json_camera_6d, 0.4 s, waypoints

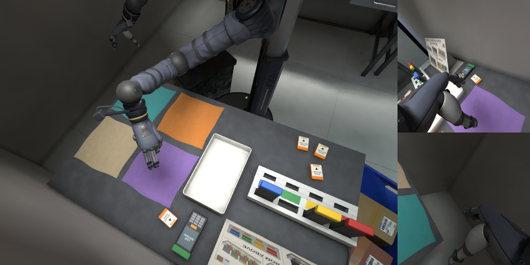R -354 -423 1045, 7 48 88, -100 5 5, 96, tips 15 -12 123, 21 106 124, 4 106 125, -13 107 122, -28 104 102. L -182 76 733, -12 58 81, -56 -71 43, 84, tips 15 3 124, 24 -97 125, 7 -96 125, -10 -40 66, -21 -39 59. Base. Camera 891, -6 -48 -88
{"right": {"position": [-0.354, -0.423, 1.045], "rotation": [0.015, 0.876, -0.481, -0.998, 0.045, 0.052], "gripper": 0.096, "thumb": [0.015, -0.012, 0.123], "index": [0.021, 0.106, 0.124], "middle": [0.004, 0.106, 0.125], "ring": [-0.013, 0.107, 0.122], "little": [-0.028, 0.104, 0.102]}, "left": {"position": [-0.182, 0.076, 0.733], "rotation": [-0.820, 0.397, -0.411, -0.559, -0.711, 0.427], "gripper": 0.084, "thumb": [0.015, 0.003, 0.124], "index": [0.024, -0.097, 0.125], "middle": [0.007, -0.096, 0.125], "ring": [-0.010, -0.040, 0.066], "little": [-0.021, -0.039, 0.059]}, "base": [0.000, 0.000, 0.000]}

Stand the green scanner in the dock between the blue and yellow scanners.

{"right": {"position": [-0.350, -0.421, 1.041], "rotation": [0.015, 0.878, -0.478, -0.998, 0.043, 0.047], "gripper": 0.096, "thumb": [0.015, -0.012, 0.123], "index": [0.021, 0.106, 0.124], "middle": [0.004, 0.106, 0.125], "ring": [-0.013, 0.107, 0.122], "little": [-0.028, 0.104, 0.102]}, "left": {"position": [-0.176, 0.079, 0.731], "rotation": [-0.819, 0.396, -0.415, -0.559, -0.714, 0.422], "gripper": 0.085, "thumb": [0.015, 0.004, 0.125], "index": [0.024, -0.096, 0.125], "middle": [0.007, -0.096, 0.125], "ring": [-0.010, -0.040, 0.066], "little": [-0.021, -0.039, 0.059]}, "base": [0.030, 0.001, 0.065]}
